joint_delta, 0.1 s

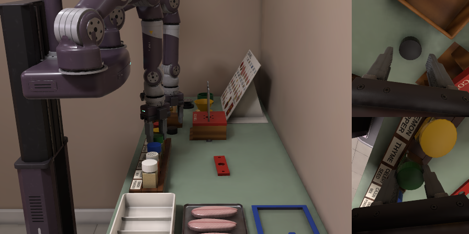R joints -60 56 25 100 60 0 48, 224 92 106, 0 -1 -100, 74 67 -1, 46. L joints 50 65 26 94 -4 -4 -115, 263 430 54, 0 -1 -100, 93 36 0, 64. Torso joints 896. Base. Camera 356 -1360 649, -4 95 -31, 100 3 -3

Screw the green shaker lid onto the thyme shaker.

R500495511491643500644496 L500498500501500501500500 T499 B500500500
